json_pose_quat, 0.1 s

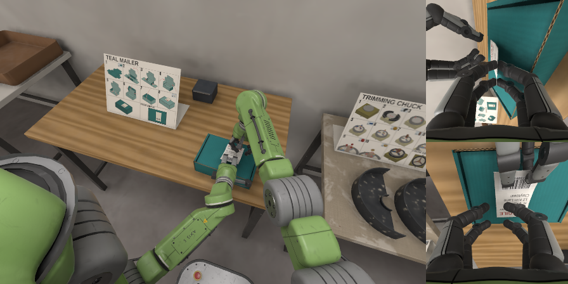R 588 54 912, 5 -1 -100, 6 100 -1, 23, tips 18 -20 146, 18 19 146, -18 19 147, -18 -20 146. L 525 93 891, 88 9 -47, -47 0 -88, 0, tips 18 6 146, 18 -5 146, -18 -6 145, -18 5 145. Base. Camera 104 25 1584, 57 19 -80, 31 -95 0
{"right": {"position": [0.588, 0.054, 0.912], "rotation": [0.024, 0.031, 0.999, -0.004], "gripper": 0.023, "thumb": [0.018, -0.020, 0.146], "index": [0.018, 0.019, 0.146], "middle": [-0.018, 0.019, 0.147], "ring": [-0.018, -0.020, 0.146]}, "left": {"position": [0.525, 0.093, 0.891], "rotation": [0.391, -0.623, 0.587, -0.338], "gripper": 0.000, "thumb": [0.018, 0.006, 0.146], "index": [0.018, -0.005, 0.146], "middle": [-0.018, -0.006, 0.145], "ring": [-0.018, 0.005, 0.145]}, "base": [0.000, 0.000, 0.000]}

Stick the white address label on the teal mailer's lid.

{"right": {"position": [0.586, 0.086, 0.885], "rotation": [0.026, 0.030, 0.999, -0.002], "gripper": 0.024, "thumb": [0.018, -0.020, 0.147], "index": [0.018, 0.020, 0.147], "middle": [-0.018, 0.020, 0.147], "ring": [-0.018, -0.020, 0.147]}, "left": {"position": [0.524, 0.092, 0.889], "rotation": [0.390, -0.623, 0.588, -0.338], "thumb": [0.018, -0.006, 0.140], "index": [0.018, 0.015, 0.135], "middle": [-0.018, 0.010, 0.137], "ring": [-0.018, -0.008, 0.139]}}
